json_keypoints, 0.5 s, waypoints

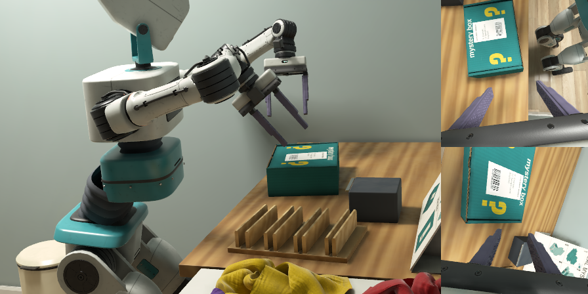R 465 -59 174, 62 -1 -78, 78 -1 62, 60. L 432 281 168, 0 -34 -94, -100 3 -1, 99. Base. Camera 558 -1783 552, -16 96 -23, 99 14 -8
{"right": {"points": [390.3, -58.2, 268.2, 433.5, -58.9, 149.4, 496.0, -59.3, 198.9]}, "left": {"points": [432.1, 321.4, 280.8, 372.1, 282.5, 167.5, 491.5, 278.7, 168.5]}, "base": [0.0, 0.0, 0.000]}

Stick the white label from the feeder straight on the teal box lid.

{"right": {"points": [358.4, -126.1, 287.4, 400.9, -127.5, 168.3, 463.8, -128.0, 217.5]}, "left": {"points": [431.7, 323.1, 281.1, 370.6, 284.6, 168.1, 490.0, 280.4, 168.2]}}
